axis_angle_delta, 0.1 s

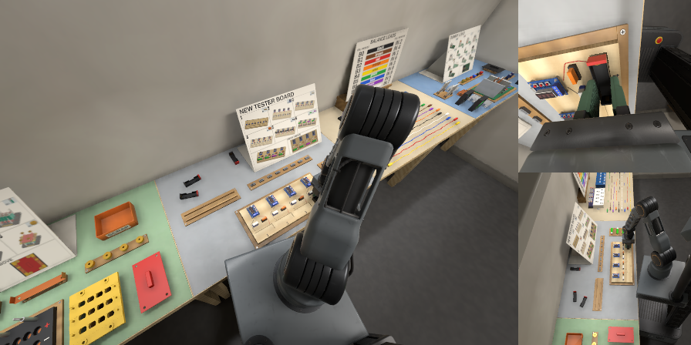R 316 -228 48, 0 1 -100, -98 -21 0, 21. Base. Head -19 53. Camera 11 142 746, 57 -20 -80, -32 -95 0

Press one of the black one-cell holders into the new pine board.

position: 0.0 0.0 0.0; rotation: -0.15 -0.53 0.84 0.1; gripper: 0.0
base: 0.0 0.0 0.0
